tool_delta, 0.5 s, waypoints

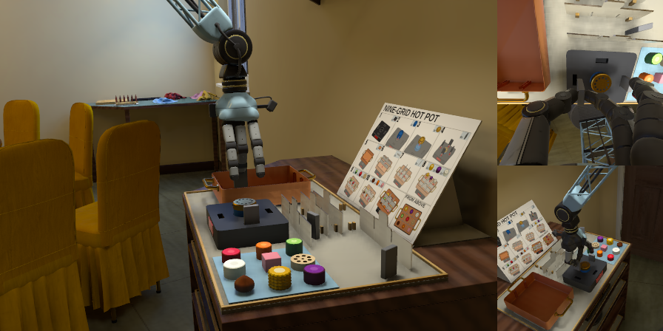R -34 266 1167, 2 100 -6, 20 -6 -98, 6, tips 0 -15 175, 30 95 176, 0 15 177, -30 95 177. Camera 424, -1 23 97, 100 4 0

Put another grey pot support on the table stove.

R495488533500500500494t500513495i500500500m500481492r500500500
